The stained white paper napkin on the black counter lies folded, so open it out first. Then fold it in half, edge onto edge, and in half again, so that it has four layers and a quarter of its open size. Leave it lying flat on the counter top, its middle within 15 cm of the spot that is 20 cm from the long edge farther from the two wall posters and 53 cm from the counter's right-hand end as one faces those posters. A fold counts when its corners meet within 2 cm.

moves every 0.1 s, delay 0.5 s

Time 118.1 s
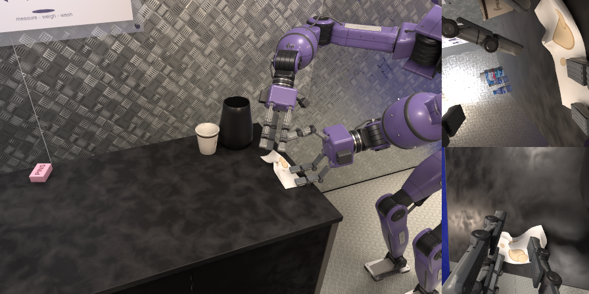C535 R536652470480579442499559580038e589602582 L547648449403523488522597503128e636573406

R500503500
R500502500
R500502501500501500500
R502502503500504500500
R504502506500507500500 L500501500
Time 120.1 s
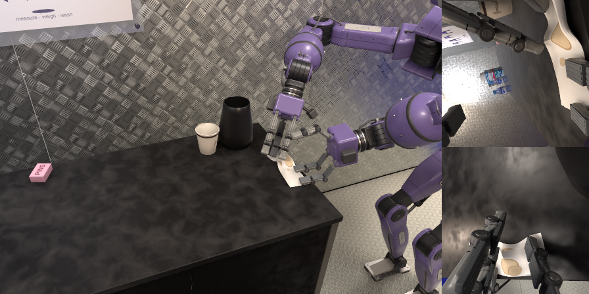C535 R540658472471579446511559580037e590603584 L550648450403523489522597503127e637574405

R501489521489490495500 L482490514501487497500
R501489521489490496500 L483499515500488498500
R501489520489490496500 L490505510500493498500
R501490519490491496500 L497508503
R501493511494495498500 L500509499
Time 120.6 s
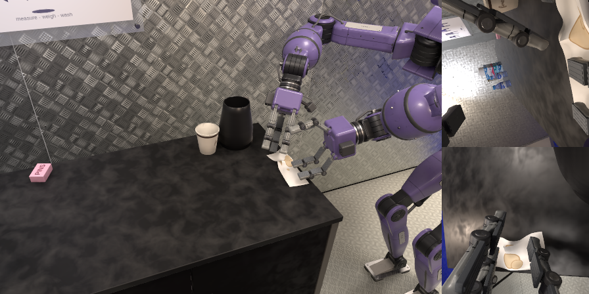C535 R540654475476577441507562578038e591602586 L547643451405525482524597505128e636570408

R500497503498498499500 L501510500
L500508500
L500507500
R500500500 L500506500
L500505500
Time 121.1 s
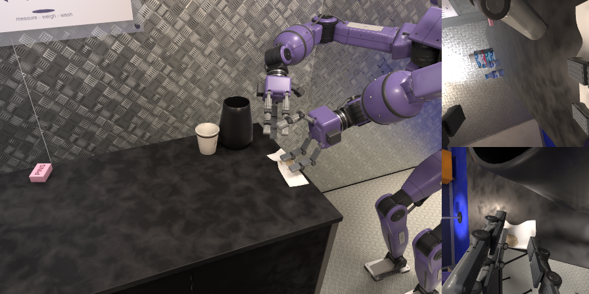C535 R541648486493565424500576565038e597605598 L542644456409528469527596509128e629571420

L500503499
L500501500
L500494500
L500487500
L500488500
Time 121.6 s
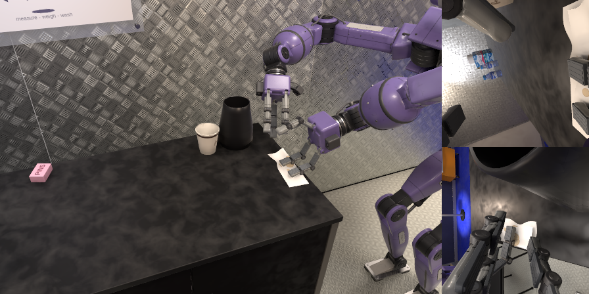C535 R541648486495565424499576565038e598606598 L542648456409528469526596509128e628574420

hold
hold
hold
L509498505499499504500
L519496509498499507500
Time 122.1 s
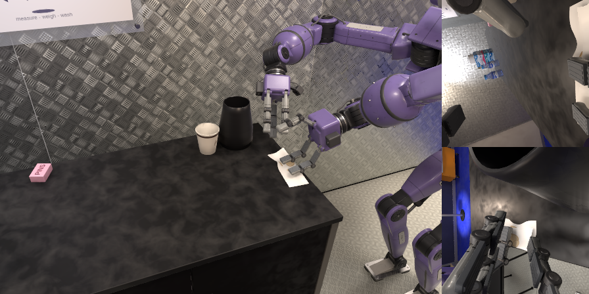C535 R541648486495565424499576565038e598606598 L542645456409528469526596509128e628572420

L523495511497499508500
L522496512497498508500
L525505520496498510500
R500501498 L525513526496498512500
R499505488499502500500 L514520526496498510500
